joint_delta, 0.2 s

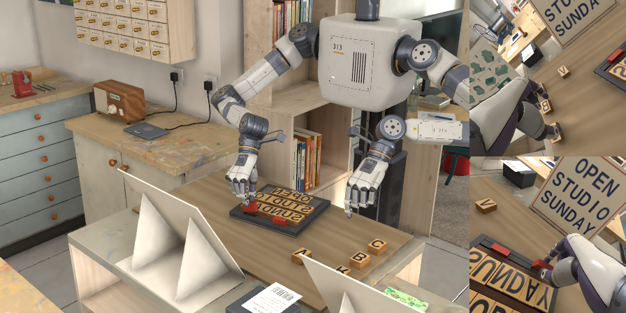R joints 47 30 -66 101 30 -66 58, 560 -38 77, -3 17 -99, 98 19 0, 1, tips 15 37 123, 17 60 125, 6 45 64, -10 41 57, -22 41 52. L joints 31 66 -48 128 34 -70 58, 469 267 129, 0 0 -100, -100 1 0, 40, tips 15 -9 125, 15 -84 125, 6 -44 74, -10 -40 66, -22 -39 60. Torso joints 825. Base. Camera 1596 930 825, -65 -65 -39, -70 72 -2

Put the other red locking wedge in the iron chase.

R492503502506485505512499t502515495i502485494m500500500r500501499l500501499 L500499500500500499500499t500499500i500500500m499500500r500500499l500500500
